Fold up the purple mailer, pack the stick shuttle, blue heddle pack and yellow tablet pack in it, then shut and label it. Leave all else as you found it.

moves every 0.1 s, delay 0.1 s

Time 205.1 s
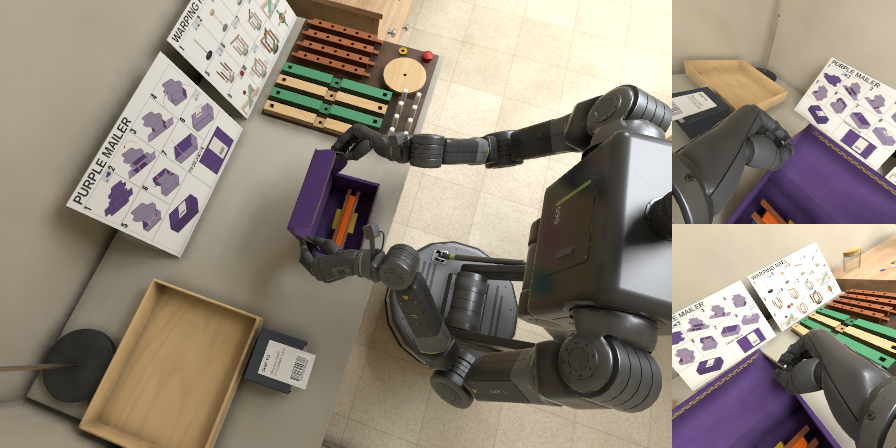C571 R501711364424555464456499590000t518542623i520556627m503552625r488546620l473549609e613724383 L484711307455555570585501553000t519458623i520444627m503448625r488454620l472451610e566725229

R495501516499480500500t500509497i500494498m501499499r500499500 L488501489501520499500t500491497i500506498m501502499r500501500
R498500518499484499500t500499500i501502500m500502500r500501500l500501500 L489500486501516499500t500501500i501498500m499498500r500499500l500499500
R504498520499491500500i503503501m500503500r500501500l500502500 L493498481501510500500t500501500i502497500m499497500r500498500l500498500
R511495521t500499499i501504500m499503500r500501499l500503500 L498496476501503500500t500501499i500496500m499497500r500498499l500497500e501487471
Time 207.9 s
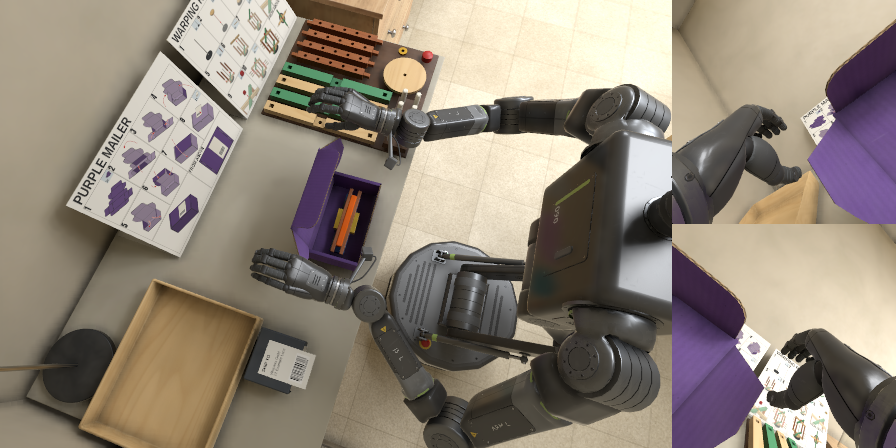C571 R490702385415546526452412500064t515507624i521586625m504586625r488587621l473589609e616718395 L465702295414546522541588474064t515493624i521414625m504414625r487413622l473412609e559717213

R491503496518499504500 L495502508486501513500
R492503496517500504500 L495502508487501513500
R495500498511500503500 L497501505492500508500
hold
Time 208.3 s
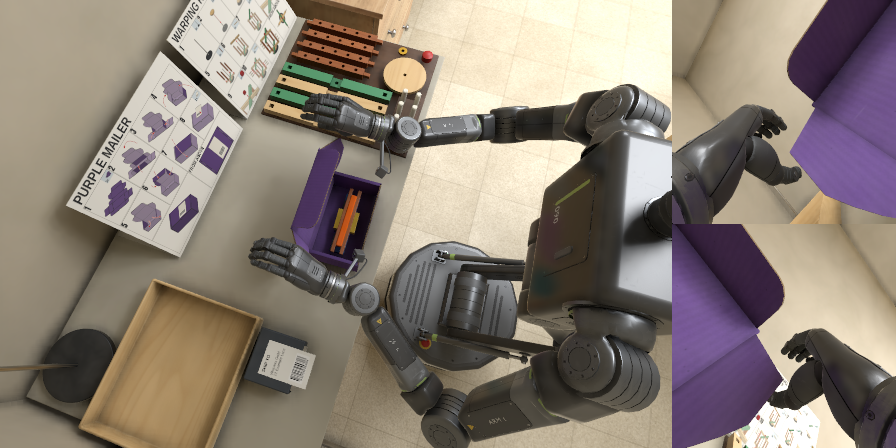C571 R486704383413533536457413476064t515507624i521586625m504586625r488587621l473589609e614721389 L462703298407533515524587457064t515493624i521414625m504414625r487413622l473412609e559718216

hold
R501499500
hold
hold
hold
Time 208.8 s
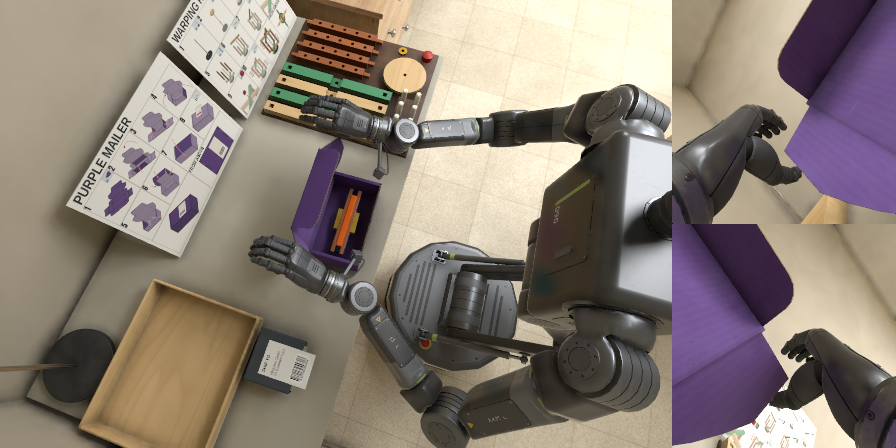C571 R486703383413532536457413475064t515507624i521586625m504586625r488587621l473589609e614721389 L462703298407533515524587456064t515493624i521414625m504414625r487413622l473412609e559718217

L500499499
hold
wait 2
R500499493 L504499508500501501500
R500500485 L508500516e499503509
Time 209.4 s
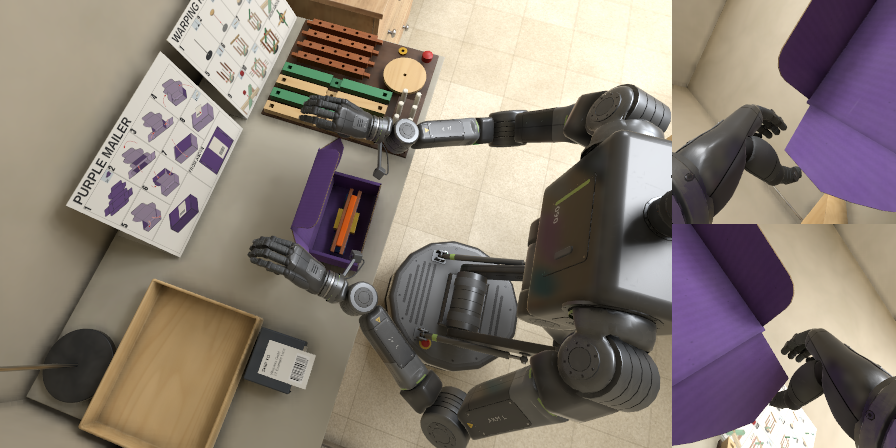C571 R486703383413532536457413475064t515507624i521586625m504586625r488587621l473589609e614722389 L462703298407533515524587456064t515493624i521414625m504414625r487413622l473412609e559718217

R505500479500501500500 L516500518e501505509
R511500476 L522500516e506506506
R512500475 L523502515
R510499478 L519499513501500500500
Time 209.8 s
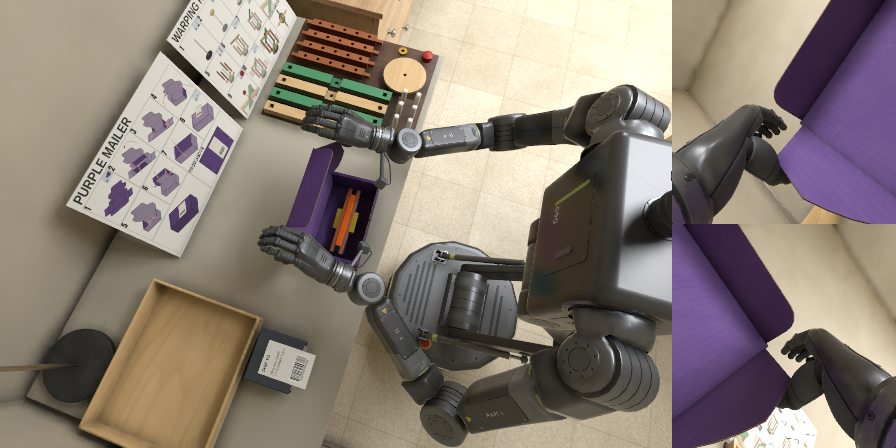C571 R489704374413533537457413475064t515507624i521586625m504586625r488587621l473589609e615724386 L469704305407533516523587456064t515493624i521414625m504414625r487413622l473412609e561720220

R506500480t501500500e501503494 L516500514
R502500481 L513500514
R499499481 L510499516
R498501482 L508500515
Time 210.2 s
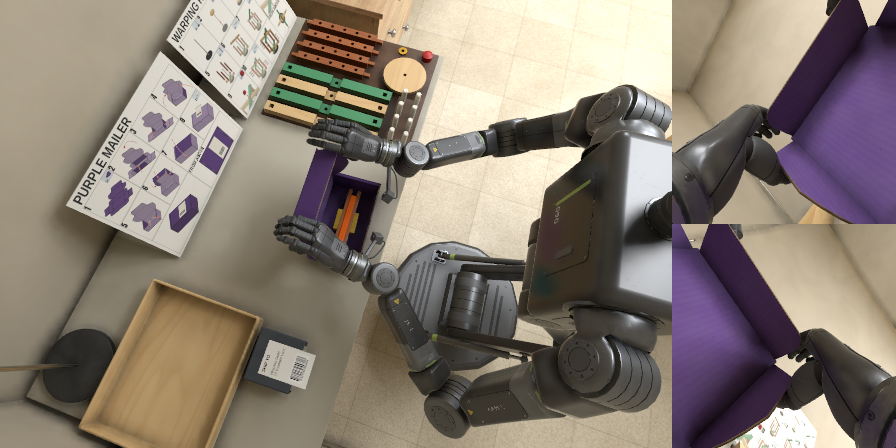C571 R491704366413533537457413475063t515508624i521586625m504586625r488587621l473589609e615725382 L475704311407533516523587456064t515493624i521414625m504414625r487413622l473412609e563722224

R500507489 L506507510
R503514495 L505513503
R508513498 L508513498
R512508497 L512509496
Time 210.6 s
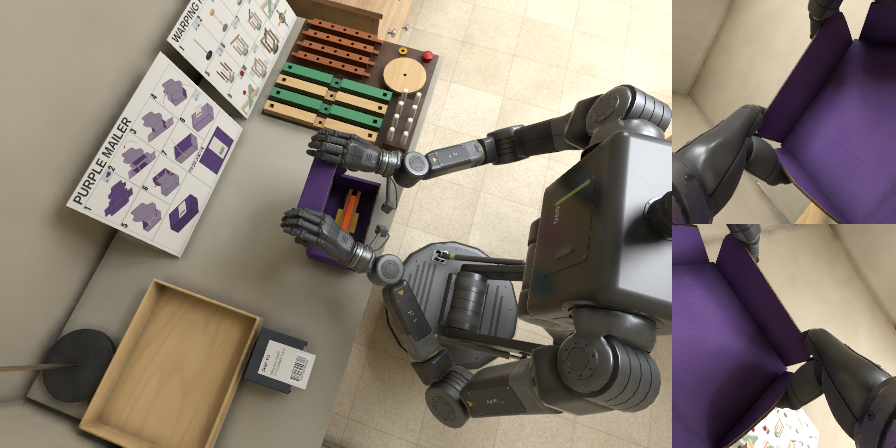C571 R492708362413533537457413475064t515508624i521586625m504586625r488587621l473589609e617727379 L478707314407533516523587456064t515493624i521413625m504414625r487413622l473412609e565724226

R516503495 L517503495e509502491
R519500493 L520500495e509502491
R520499493t501499501i501500500 L520499495i500501500e511502492
R520501493 L521500495e513503492
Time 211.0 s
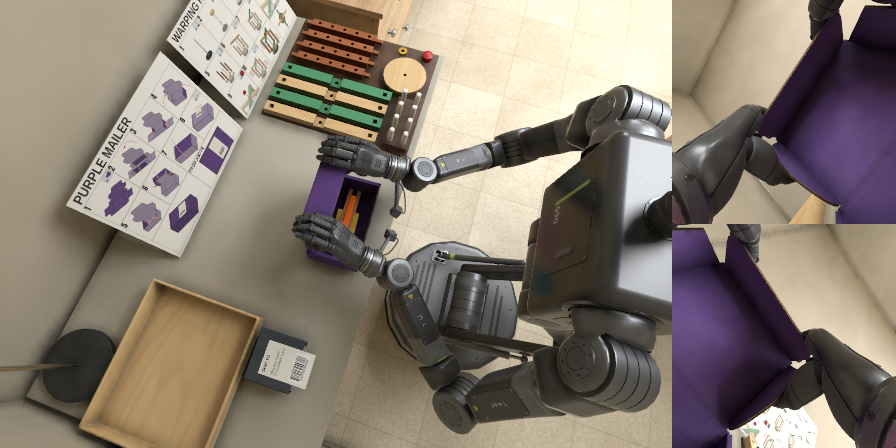C571 R499709359413533537457413475064t515507624i521587625m504586625r488587621l473589609e624728378 L485709312407533516523587456065t515493624i521413625m504414625r487413622l473412609e570725222

R520502493i501499500 L521502495i501502500e513503492
R520504492r500498500l500499500 L520504495t501500500e513503492
R520506493t500508500i500494501m500498500r500495500l500495500 L520506495e514502492
R520509493t501519498i500488500m500495499 L521508495i501503500e515502492
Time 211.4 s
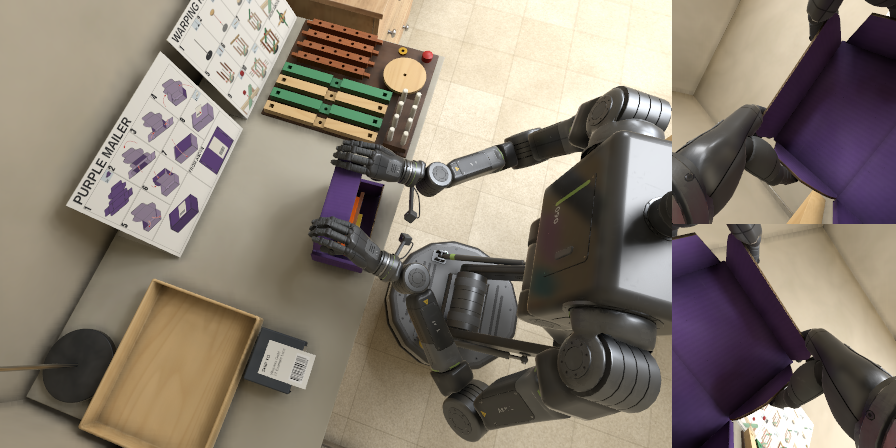C571 R508710356413532537457413476066t515506625i521589625m504586625r488586621l473588609e631729378 L494710310407532516523587457065t515493624i521412625m504414625r487413622l473412609e576726218

R520511493t502528496i499483499m500492499 L520510495i500503500e515501492
R519513494t501517497i500488499m500496499 L519512495i500503500e515501492
R518514495i500487499m500492500r500496500l500497500 L518512494i500501500e514500492
R516515496t501501500m500493500r500491500l500492500 L516513494i500499500e512500492
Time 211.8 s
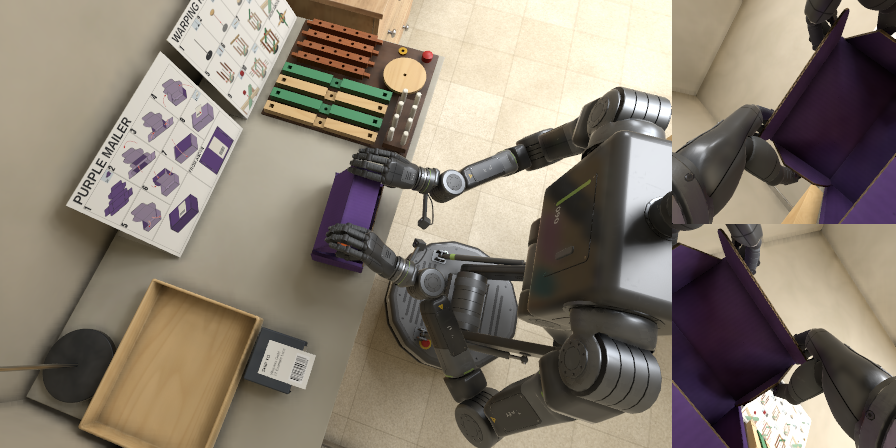C571 R516714354413532537458413475038t514527623i521580625m504579624r488582621l473583609e640729378 L503715308407532516523587456064t515493624i521415625m504414625r487413622l473412609e582727214

R510510497t502497501i500492500r500489500l500490500 L509508497
Rt502495501i500497500m500499500 L502503499t502499500
Rt502495501i500500501m500501501
Rt502495501
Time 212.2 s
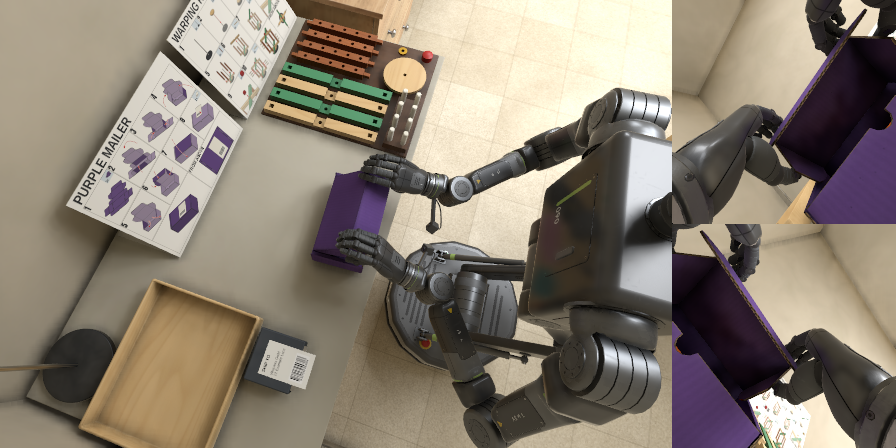C571 R520717353413532537457413475036t514523624i521575625m504573624r488571621l473573609e642728378 L507718306407532516523587456064t515493624i521414625m504414625r487413622l473412609e584727213

Rt501499500i500497500m500499500r499497500l500497500
Rt501500500m500498500 Lt501499500
Rt502500500 L498500501
R499501501t502499500 L497501501
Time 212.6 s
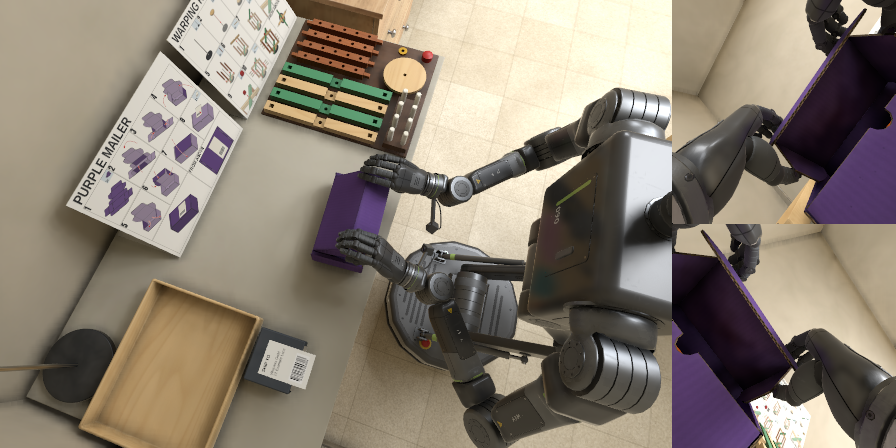C571 R520717353413532537457413475039t513520624i521576625m504573625r487568621l473571609e642728378 L507718306407532516523587456064t515493624i521414625m504414625r487413622l473412609e584727213

hold
L498500501
Ri500498500
hold
R499501501500500499500m500501500 L500500500
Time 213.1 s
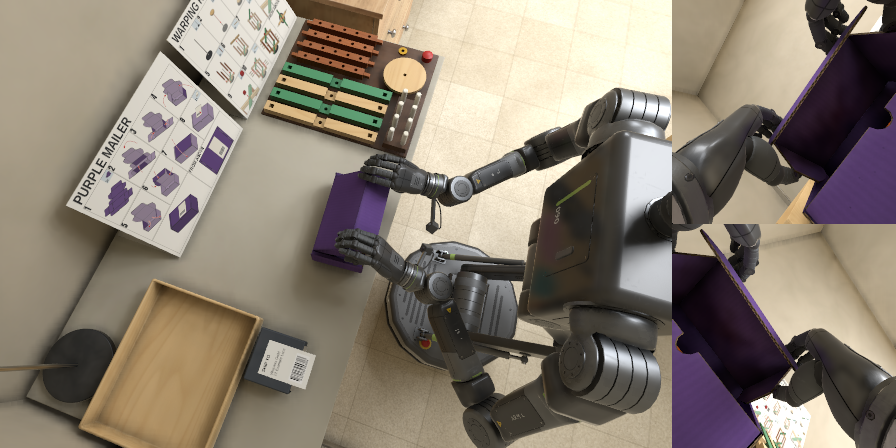C571 R520717353413532537457413475039t513519624i521576625m504572625r487568621l473570609e642728378 L506718306407532516523587456064t515493624i521414625m504414625r487413622l473412609e584727213

R506500504503498495500t502497500i500501500m500504500r500505501l499504501 L505499492495499498500t500499500
R514500508506497491500t501491500i501507500m500510500r500513501l500510501 L510498484490499495500
R516501506506497490500t501487500i500511500m500514500r501517500l500516500 L512499486490500494500
R513504502503498491500i500510500m500512500r501516499l500515499 L511504492492501494500t500501500
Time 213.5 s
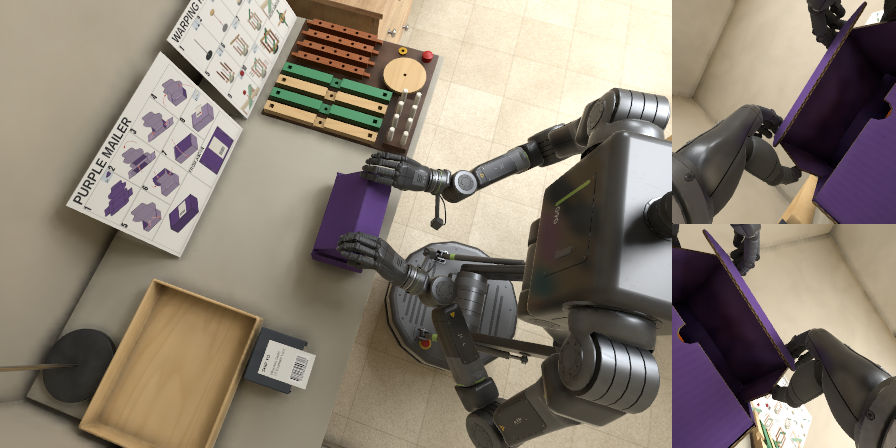C571 R524718355415538536450419469051t515514624i521581626m504579625r487577622l473578610e647726383 L509718302408538512527582449063t515492624i521414625m504414625r487413622l473412609e586725208

R510507499501499492500i500507499 L509508495495501494500
R509509499499500492500m500502500r500504500l500504499 L508510497497500493500
R509511498497500491500 L509512497498500490500
R510513497496500489500 L510514497497500488500i500503500
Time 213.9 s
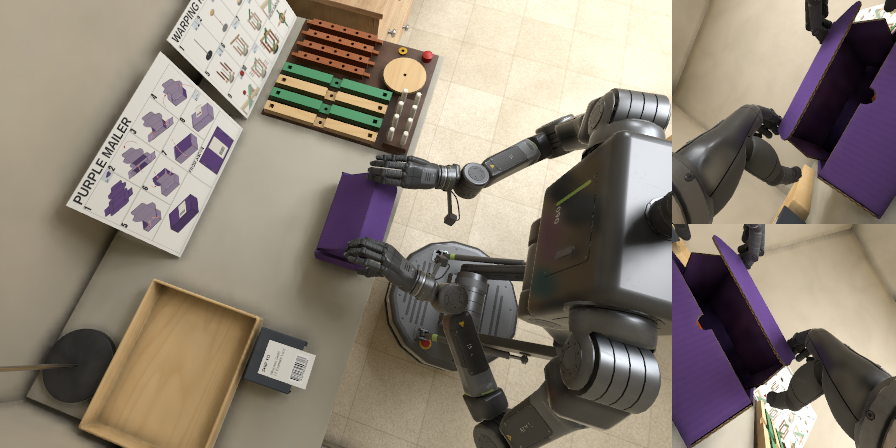C571 R529722354420548535441426468069t515506624i521590625m504588625r488589621l472591609e650724386 L514721300413548510534575444066t515493624i521411625m504414625r487413622l473411609e589724206

R508512497497500489500i500499501 L508514498497500488500i500504500
R504509499497500490500i500498501 L504511499497500489500i500505501
R496494503496501493500 L495496500499499492500i500505501
R488478507495502495500 L487479501502498493500i500506501e479499506
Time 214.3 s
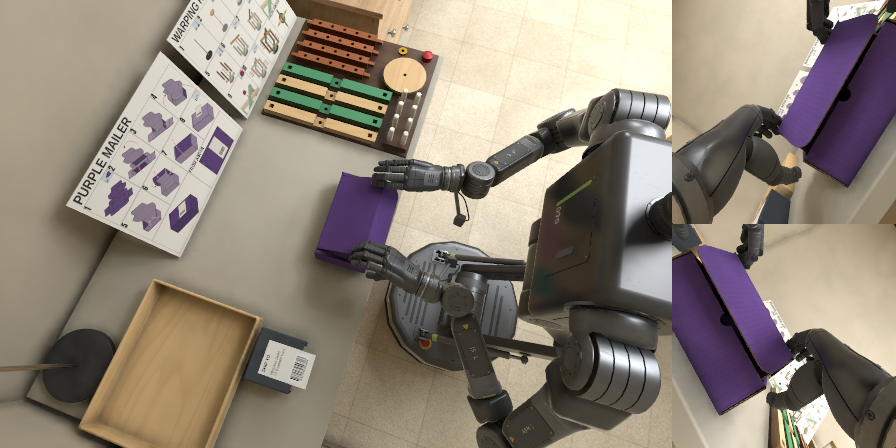C571 R533726353428561533431434472068t515505624i521589625m504588625r488589622l473591609e648722389 L517726299422562508546566441065t515493624i521412625m504414625r487413622l473412609e587724206

R485469510492505495500 L482469498505496491500
R486467513488507493500 L481466495506494489500
R486467513487507493500e462498507 L480466495507492488500
R484467514487508493500e458497504 L479467496508492487500i500498499
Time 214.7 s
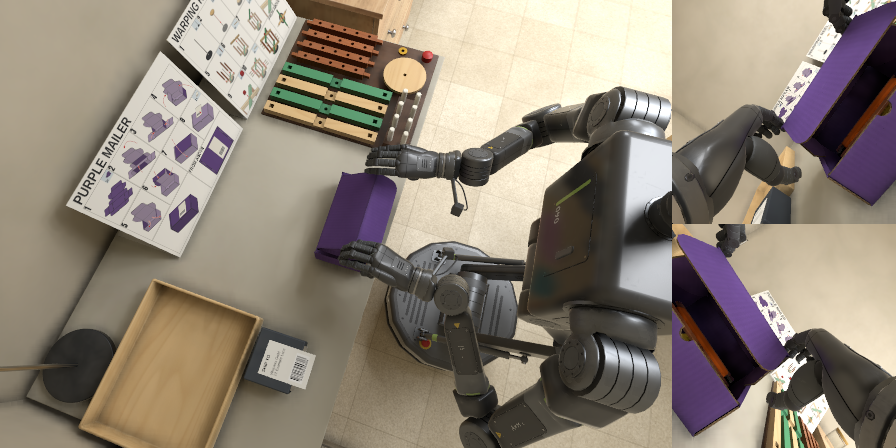C571 R527714358436572529423437487068t515506624i521589626m504588625r488589622l473591609e633722393 L510714298430571508559563450063t515493624i521417626m504414625r487413622l473411609e576724212

R482468515487508493500e455497499 L477468497508492487500
R481470514487507493500e455496497 L476470498507492488500i500497499
R487481508492505495500e469497497 L484481499505495492500i500498500
R495492503497502498500
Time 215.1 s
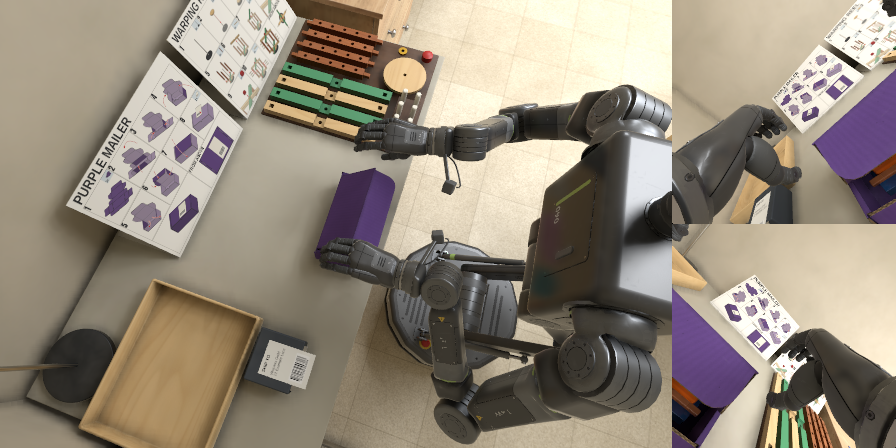C571 R520702363447582521417444507068t515506624i521589626m504588625r488589622l473591609e616720392 L501702297443582509575556464064t515493624i521414625m504414625r487413622l473411609e564723223

hold
L502499499500500500500
R501499499
hold
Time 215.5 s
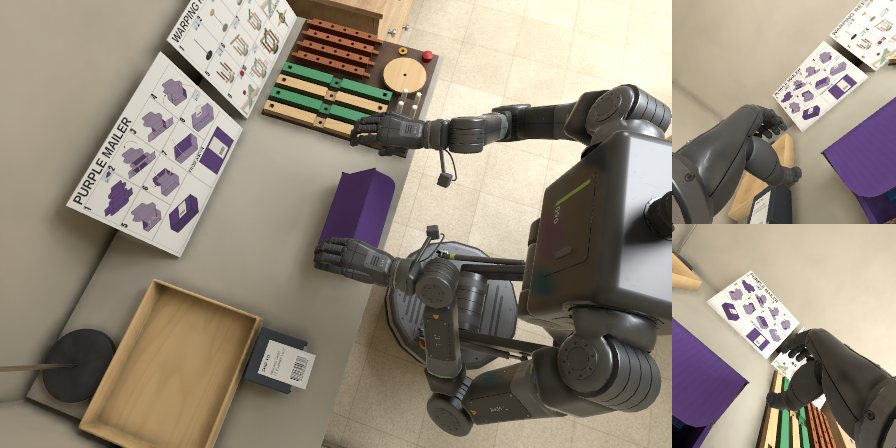C571 R520701364448583520417445508068t515506624i521589626m504588625r488589622l473591609e616720392 L501701296445583510576555465065t515493624i521413625m504414625r487413622l473411609e564723223

hold
hold
hold
R499499501 L501499499
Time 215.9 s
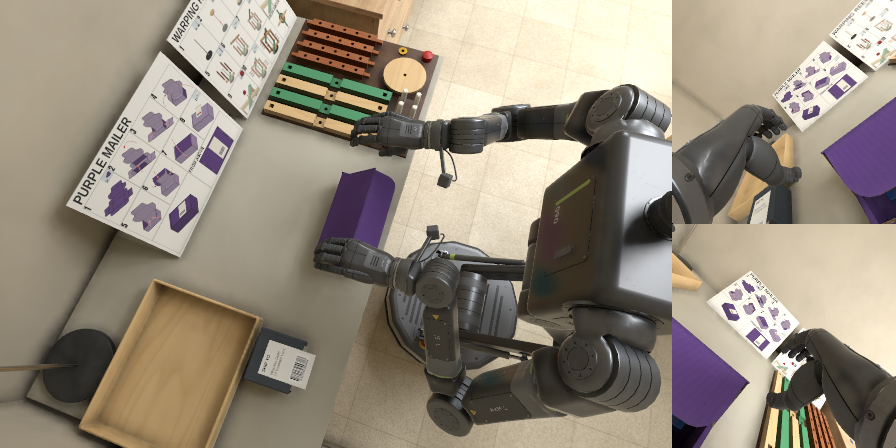C571 R520701363448583520417445508068t515506624i521589626m504588625r488589622l473591609e616720392 L501701297444583510576555465065t515493624i521413625m504414625r487413622l473411609e564723223

hold
hold
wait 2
Lt500504501i499495501m500512497r500505499l500501501
Lt500511501i497488501m500529484r500523492l501515502
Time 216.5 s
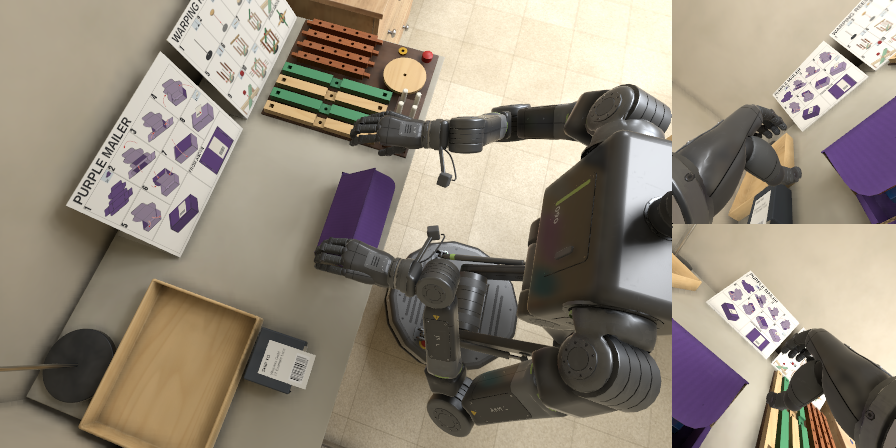C571 R520701364448583520417445508068t515506624i521589626m504588625r488589622l473591609e616720392 L501701296444583510576555465065t515493624i521413625m504414625r487413622l473411609e564723223

Lt500516499i496486499m501536466r502543470l505541490
Lt500514498i496488498m502528456r502538453l507549464
Li497493498r502520459l504530452
Ll501507464
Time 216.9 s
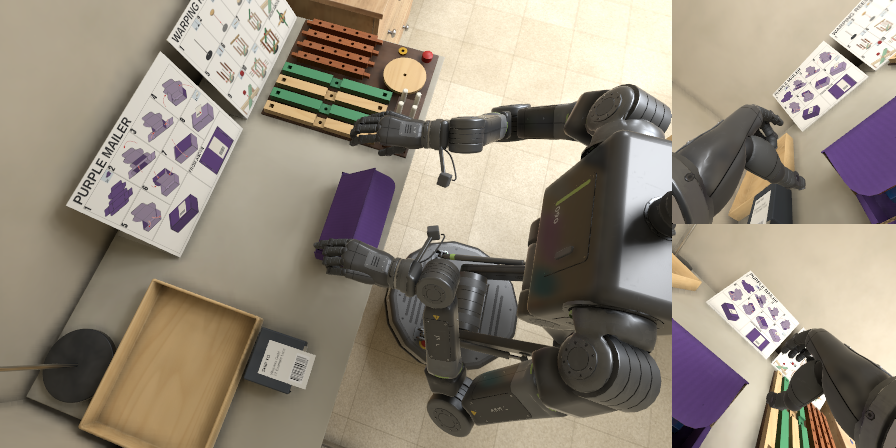C571 R520701364448583520417445508068t515506624i521589626m504588625r488589622l473591609e616720392 L501701296444583510576555465070t515510624i516396624m506455583r489459582l479461586e564723223

Lm500501495
Lr501500498
R501498495497500498500t500507501i500496500m500495500r500495500l500495501 L498499500501501501500t500496501i500504501m500500499r500500496l500500498
R502494487491499495500i500491500 L493499499503502502500t500490501i500510501r500500497
